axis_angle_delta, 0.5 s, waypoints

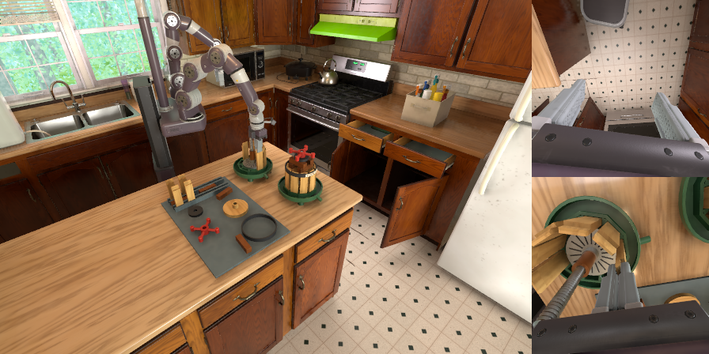R 332 -458 1085, 1 0 -100, 25 -97 0, 5. L 320 186 1272, 0 -1 -100, 1 100 -1, 94. Base. Camera -99 -1649 1777, 30 77 -57, 92 -38 -3

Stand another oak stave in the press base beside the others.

right position: 0.0 0.0 -1.3; gripper: 0.0
left position: 0.0 0.0 0.0; rotation: -0.88 -0.47 -0.01 0.1
base: 0.0 0.0 0.0
